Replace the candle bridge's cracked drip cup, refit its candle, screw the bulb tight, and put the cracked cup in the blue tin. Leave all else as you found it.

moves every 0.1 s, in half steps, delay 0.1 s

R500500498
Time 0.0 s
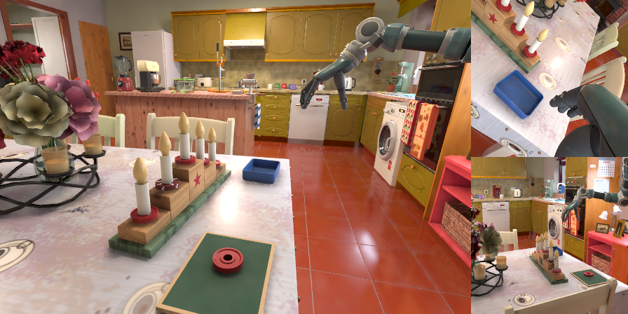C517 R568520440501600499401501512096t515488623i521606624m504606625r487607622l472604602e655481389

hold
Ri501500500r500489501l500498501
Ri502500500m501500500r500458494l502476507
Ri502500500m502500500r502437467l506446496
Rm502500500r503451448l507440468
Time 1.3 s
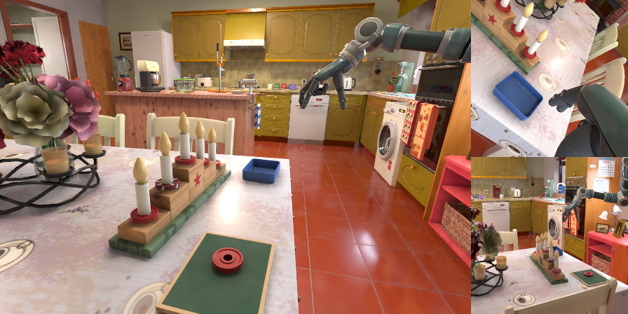C517 R566520440500600499401500512096t515488623i523606624m506606625r490540567l479539560e653481389

B550508500
B554509500
B553508499
B547507499
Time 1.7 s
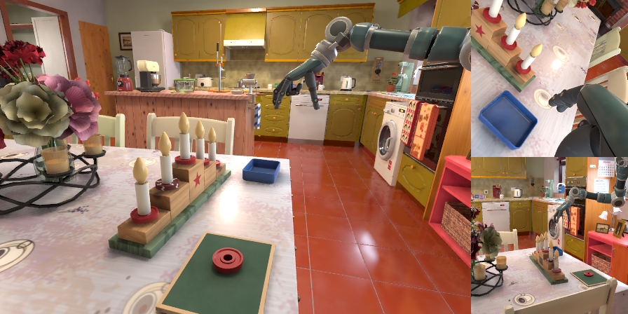C517 R544520439501600499401501512096t515488623i523606624m506606625r490540566l479539560e634481389

B536505499
B523503500
hold
hold
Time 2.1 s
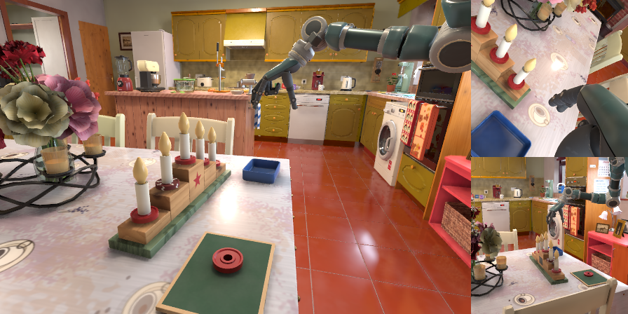C517 R530520439501600499401501512096t515488623i523606624m506606625r490540566l479539560e618481388

hold
hold
hold
hold
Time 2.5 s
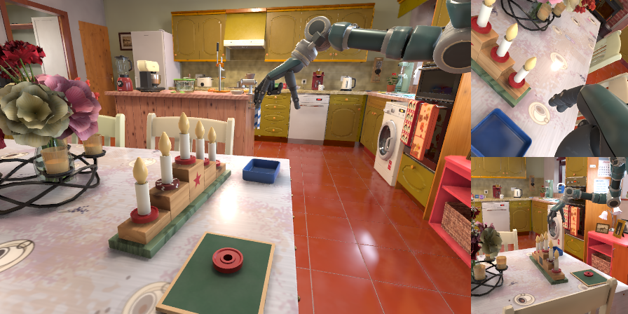C517 R532520439501600499401501512096t515488623i523606624m506606625r490540566l479539560e618481388

hold
R500498498
hold
hold
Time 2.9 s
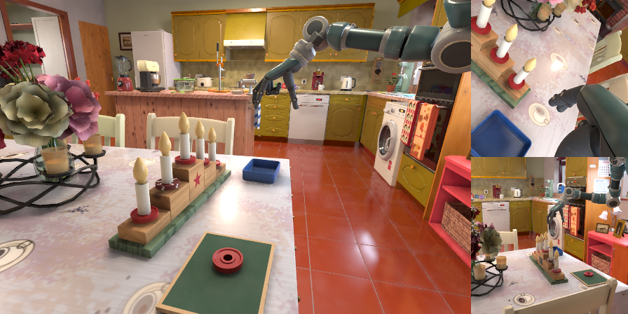C517 R531520439501600499401501512096t515488623i523606624m506606625r490540566l479539560e618481388

R498498496i500498501
R489498487500508500500t500506501i500491501m500494500
R478496473500518500500t500511501i500486501m500488500
R459492453500534500500t500512501i501488500m500488500
R439488434500546500500t500513500i501490500m500488500
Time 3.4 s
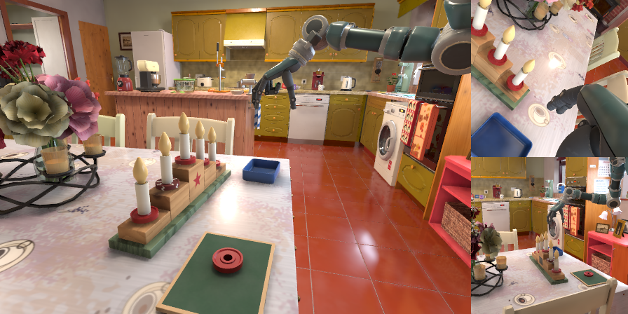C517 R530520438501600499401501516094t515492624i523599626m506603625r490540566l479539560e617482387

R424486419500556500500t500512500i500489500m500488500e429560429
R420484413500562498500t500513500i500489500m500488500e408560420
R418482412500564498500t500502500i500501500m500499500e410546442
R418482414502564500500t501513499i500496499m500495499r500501499l500500499e418528474
